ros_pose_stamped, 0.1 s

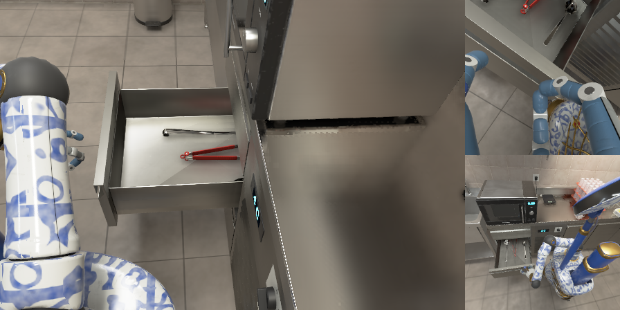R -4 465 208, 73 13 -67, 17 -99 -2, 42, tips 0 -75 147, 6 1 139, -6 0 139. Camera 249 -152 965, 13 62 -77, 99 -12 8
pose: {position: {x: -0.0040, y: 0.4654, z: 0.2078}, orientation: {x: -0.912, y: -0.074, z: -0.401, w: 0.041}}
gripper: {position: 0.0421}
thumb: {thumb_x: 0.0000, thumb_y: -0.0750, thumb_z: 0.1466}
index: {index_x: 0.0062, index_y: 0.0006, index_z: 0.1393}
middle: {middle_x: -0.0060, middle_y: 0.0002, middle_z: 0.1386}

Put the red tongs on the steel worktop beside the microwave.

pose: {position: {x: 0.0340, y: 0.4929, z: 0.2273}, orientation: {x: -0.918, y: -0.056, z: -0.390, w: 0.039}}
gripper: {position: 0.0397}
thumb: {thumb_x: 0.0000, thumb_y: -0.0751, thumb_z: 0.1468}
index: {index_x: 0.0042, index_y: 0.0026, index_z: 0.1423}
middle: {middle_x: -0.0040, middle_y: 0.0022, middle_z: 0.1416}
